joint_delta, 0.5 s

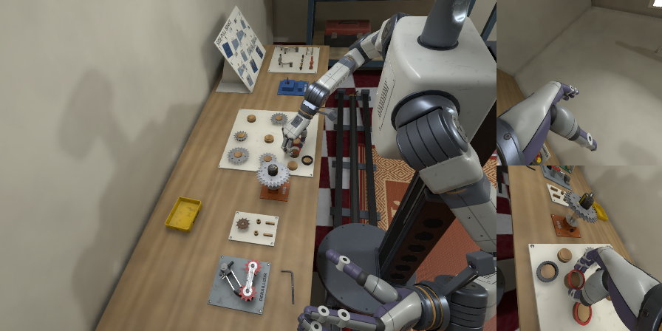R joints 15 57 -54 129 31 -50 19, 364 -140 33, 2 2 -100, 69 73 2, 39, tips 15 19 124, 24 73 126, 6 73 125, -10 41 62, -22 40 56. L joints -44 13 81 135 114 -22 30, 257 538 448, 95 -30 14, -24 -91 -35, 96, tips 15 12 123, 21 -106 124, 4 -106 125, -13 -107 122, -28 -104 102. Torso joints 777. Base. Camera 287 715 890, 21 -64 -74, -97 -21 -9

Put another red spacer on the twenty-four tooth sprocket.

R585524547603603381530485t502505500i500498499m500497499r500500500l500500500 B500500500
